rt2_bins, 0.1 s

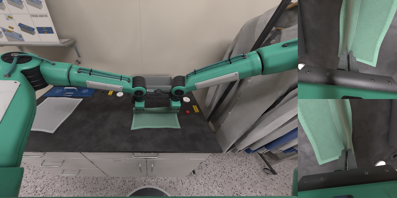R 573 -140 82, 25 1 -97, 97 -1 25, 4. L 566 45 82, 24 0 -97, -97 1 -24, 4. Base. Head 0 41. Camera 140 -1 539, 75 0 -66, 0 -100 0

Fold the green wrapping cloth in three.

0 125 128 127 128 126 129 255 125 128 127 128 125 128 255 128 128 128 128 128
